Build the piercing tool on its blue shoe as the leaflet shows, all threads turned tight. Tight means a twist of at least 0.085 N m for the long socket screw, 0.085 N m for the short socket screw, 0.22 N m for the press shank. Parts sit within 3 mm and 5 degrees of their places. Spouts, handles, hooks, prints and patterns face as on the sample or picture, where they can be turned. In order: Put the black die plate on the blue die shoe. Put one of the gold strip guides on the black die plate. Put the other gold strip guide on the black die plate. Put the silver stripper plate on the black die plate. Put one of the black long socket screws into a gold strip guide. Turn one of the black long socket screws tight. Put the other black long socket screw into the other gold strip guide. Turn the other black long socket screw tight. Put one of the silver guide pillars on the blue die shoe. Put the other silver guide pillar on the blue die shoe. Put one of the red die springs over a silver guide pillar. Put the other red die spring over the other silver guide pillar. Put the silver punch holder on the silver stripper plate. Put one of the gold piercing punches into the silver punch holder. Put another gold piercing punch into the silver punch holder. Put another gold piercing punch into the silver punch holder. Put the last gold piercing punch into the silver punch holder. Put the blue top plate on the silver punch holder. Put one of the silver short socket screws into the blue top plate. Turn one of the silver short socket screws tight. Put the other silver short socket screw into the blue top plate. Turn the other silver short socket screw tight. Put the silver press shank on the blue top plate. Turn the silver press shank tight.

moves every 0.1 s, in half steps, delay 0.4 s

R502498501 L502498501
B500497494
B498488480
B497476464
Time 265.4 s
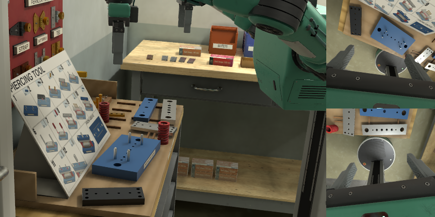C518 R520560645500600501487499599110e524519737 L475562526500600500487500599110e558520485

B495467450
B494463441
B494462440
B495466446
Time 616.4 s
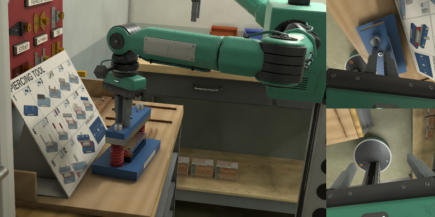C518 R534560714500600500515500599110e574525796 L480606533501600501428500569014e565551496

L500470517500496500500
L495470535500494500500e482478509
L490478561500492500500e463470519
L484486584499492502503e452468525
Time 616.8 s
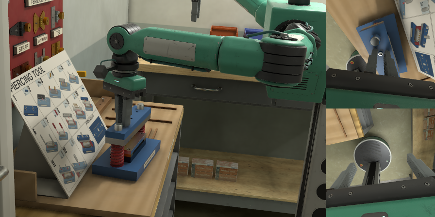C518 R534560714500600500515500599110e574525796 L480605533501600501428500569014e565550496

L481496599500492500500
L482500604500492500500
L482504604500492500500
L482506604500492500500e432472550
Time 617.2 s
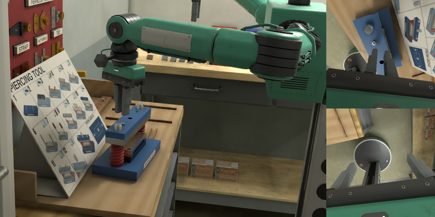C518 R534560714500600500515500599110e574525796 L478600543501600501425500566015e558545499

L481508603502494501500e434470554
L481510603502494501504
L482512601500494500500
L482512601500494500503
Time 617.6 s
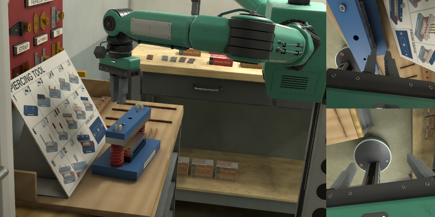C518 R534560714500600500515500599110e574525796 L473601566501600500421501561017e544539509

L482512601502492501500
L482512601502494501500e441488576
L482514601501494503500
L482516601501494503500
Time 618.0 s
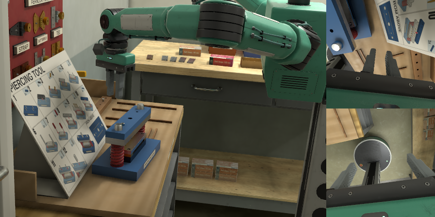C518 R534560714500600500515500599110e574525796 L469604589501600500418501557022e529535523

L482518601500494500500
L480518600500492500500
L480518600502492501500e458504594
L483520600502494501500
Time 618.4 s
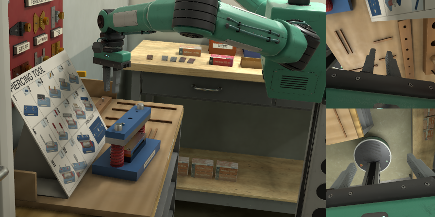C518 R534560715500600500515500599110e574525796 L464607611500600500415500553022e517533540

L483520600502494501500
L481524599502492501500
L481528596499492502500
L483530592499492502500
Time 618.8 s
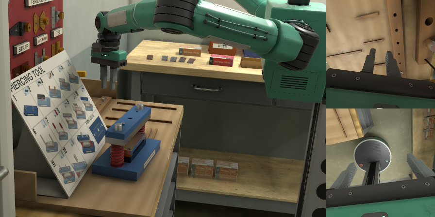C518 R534560715500600500515500599110e574525796 L459612634501600500412501548022e507534560

L487534580502492501500
L488536560502492501500
L493532532
L498524511502498501500
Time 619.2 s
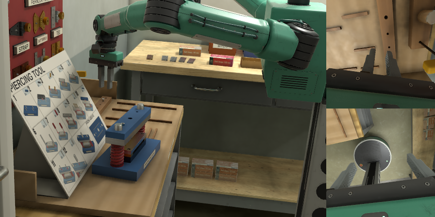C518 R534560715500600500515500599110e574525796 L455618656501600500410501543022e502540582

L501512498502498501500
L502502497
hold
hold
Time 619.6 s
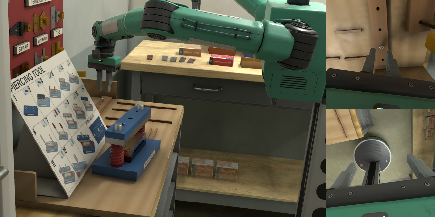C518 R534560715500600500515500599110e574525796 L452626668501600500408501538022e500546591

hold
hold
L502498494
hold
L501498496
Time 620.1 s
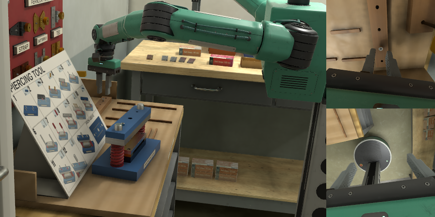C518 R534560715500600500515500599110e574525796 L452627668501600501407500538022e500546591

hold
hold
L503504499
L503512499
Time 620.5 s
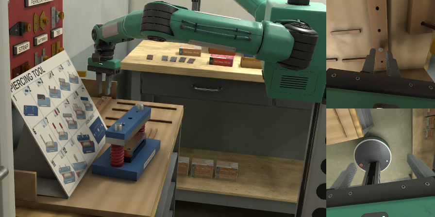C518 R534560715500600500515500599110e574525796 L452627667501600501407500538022e500546591

L502520497
L502522497
L501518498
L501512498
hold
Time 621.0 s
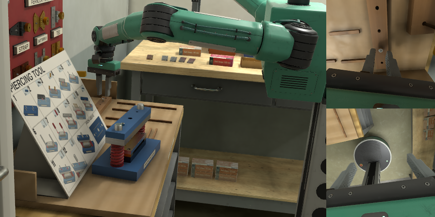C518 R534560715500600500515500599110e574525796 L452630667501600501407500538022e500548591

L502500497
L502498497500500500477
hold
hold
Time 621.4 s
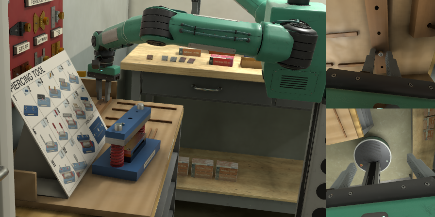C518 R534560715500600500515500599110e574525796 L452633667501600501407500538022e500550592

hold
hold
hold
L501492498e501496506
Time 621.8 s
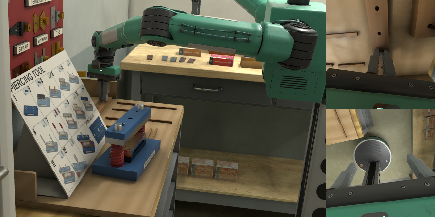C518 R534560715500600500515500599110e574525796 L452633667501600501407500538008e500550591

L501484498e502490504
L501470498
L503460495500498500500
L508452481500486500500
L513448463500472500500
L520446441500466500500
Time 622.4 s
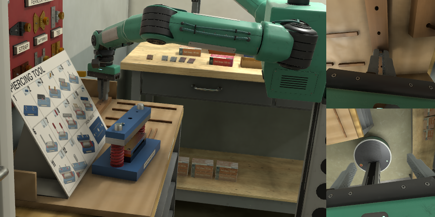C518 R534560715500600500515500599110e574525796 L452631667501600501407500538008e500547591

L526448423500464500500
L528450413500464500500
L530452407500462500500e526456416
L532456403498464499500
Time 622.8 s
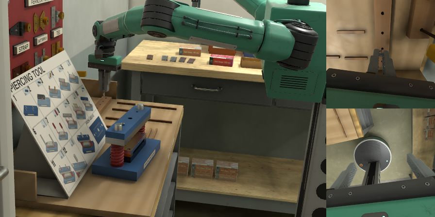C518 R534560715500600500515500599110e574525796 L454620662500600501403500524008e502539582

L532456403499464497500
L532458403501464498500
L532460403500464500500
L533462402498464499500
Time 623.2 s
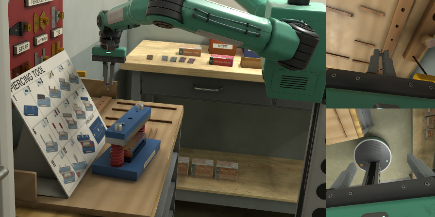C518 R534560715500600500515500599110e574525796 L460610643499600501400499496008e508529562

L533462402498464499500e553482422
L533466402498464499500e555486426
L533468402498464499500e558496426
L534472400498464499500e561506425
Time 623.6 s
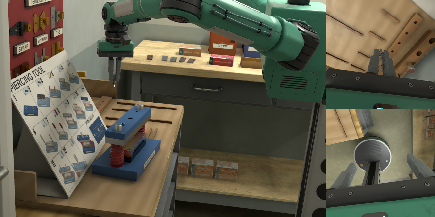C518 R534560715500600500515500599110e574525796 L467601621500600501405500468008e518525542

L535476398498464499500e564512427
L534482400500464500500e566518431
L536488401500464500500e566538431
L537496407498464499500e563550436
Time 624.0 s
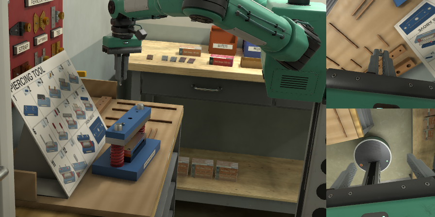C518 R534560715500600500515500599110e574525796 L474594599500600500417500444008e532524524

L535508410498464499500
L529524425498464499500
L524536446498468499500
L515534471500476500500
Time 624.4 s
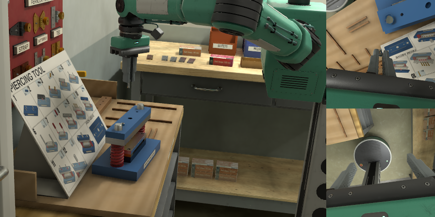C518 R534560715500600500515500599110e574525796 L481590577500600501436500423008e548532508

L507528490500486500500
L504516498
L502502501500498500500
hold
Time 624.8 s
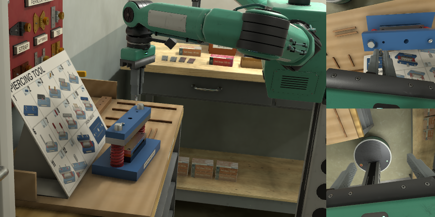C518 R534560714500600500515500599110e574525796 L487597562500600500458500409008e557540501

hold
hold
hold
L503498502
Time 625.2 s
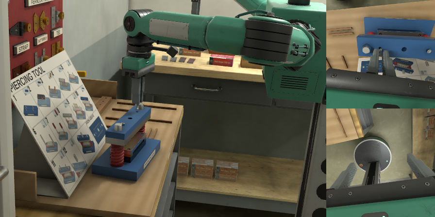C518 R534560714500600500515500599110e574525796 L487600562501600501462501407008e557541501

L502498504
hold
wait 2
L503500502
L503504502499500502500
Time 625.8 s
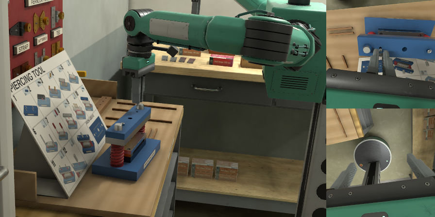C518 R534560714500600500515500599110e574525796 L487600562501600501462501407008e557540501

L503506499
L503508499
L502510501
L502510501
L503508499
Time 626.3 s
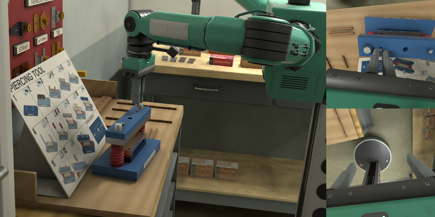C518 R534560714500600500515500599110e574525796 L487601562500600500462500407008e557541501

L504508501
L503508502
L502508501
L502508501
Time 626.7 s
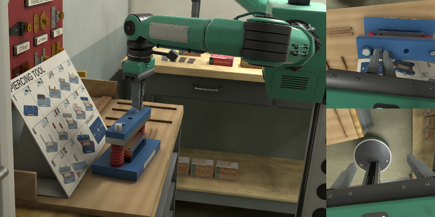C518 R534560714500600500515500599110e574525796 L487603562500600500462500407008e557542501

L502506501
L502504501
L502498501
hold
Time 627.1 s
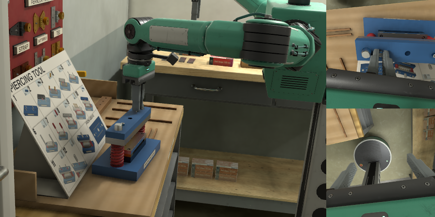C518 R534560714500600500515500599110e574525796 L488605562500600500462500407008e557542500

hold
hold
hold
hold
L503498502500510500500
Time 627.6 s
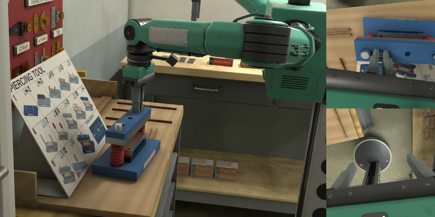C518 R534560714500600500515500599110e574525796 L487606562500600500462500407008e557542501

L503498502500522500500e494512501
L502498501500540500500
L502498501500560500500
L502498501500582500500
L502498501500598500500
L503498502500606500500e496498502
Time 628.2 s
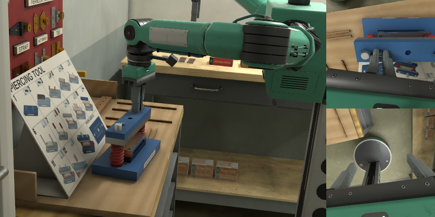C518 R534560714500600500515500599110e574525796 L488606562500600500452500413008e557544500

L503498502500608500500
L503498502500608500500
L503498502500608500500
L503498502502608501500e499496502
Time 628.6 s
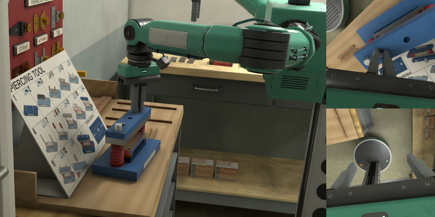C518 R534560714500600500515500599110e574525796 L488606562500600500408500460008e557545500

L503498502502608501500
L503498502500608500500
L503498502500606500500
L503498502500606500500e496498502
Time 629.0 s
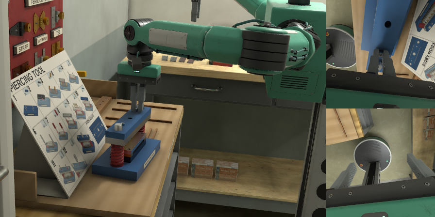C518 R534560714500600500515500599110e574525796 L488606562500600500409500541008e557545500

L503498502500604500500
L503498502500586500500
L503498502500562500510
L503498502500528500506
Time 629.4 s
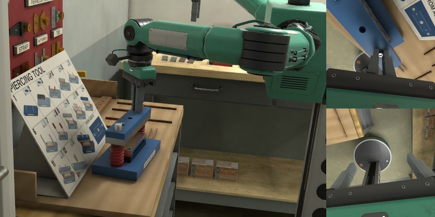C518 R534560714500600500515500599110e574525796 L488606562500600501468500595008e557546500

L502498501500498500500
L502498501500482500500
L502498501500472500500
L502498501500456500500e495492504
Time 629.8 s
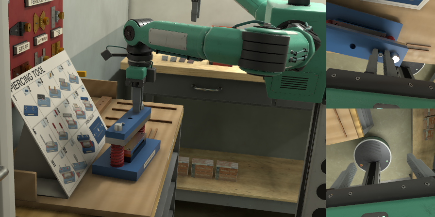C518 R534560714500600500515500599110e574525796 L488606562501600500524499597018e557546500

L502496501500440500500
L502496501500422500500
L503498499500408500500
L503498499500402500500e499494502
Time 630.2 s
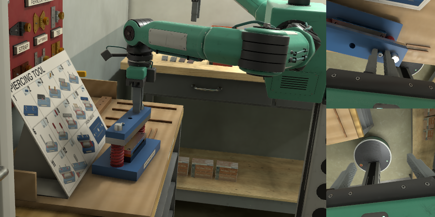C518 R534560714500600500515500599110e574525796 L488606562501600500507499600014e557546500

L502498501500400500500
L502496501499400502500
L503498502500400500500
L502498501500400500500e496494502
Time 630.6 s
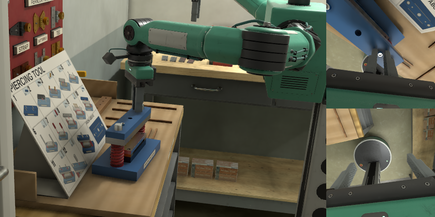C518 R534560714500600500515500599110e574525796 L488606562501600501447500585014e557545500

L503498499500398500500
L503498499500398500500
L503500499500400500500e494494505
L502498501500400500500
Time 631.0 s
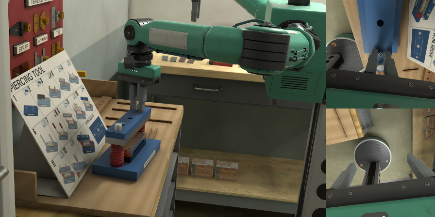C518 R534560714500600500515500599110e574525796 L488606562500600501403500525014e557545500

L503496502500400500500
L503498502498400499500
L502498501498400499500e492494504
L502498501499400502500
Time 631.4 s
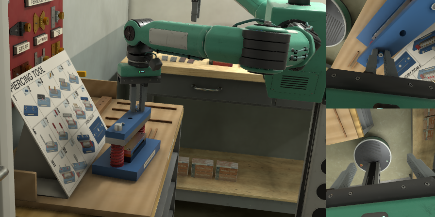C518 R534560714500600500515500599110e574525796 L487606562500600500414500450014e557545500

L502496501499400502500
L503496499500400500500e495496504
L503498499500400500500
L502498501500400500500
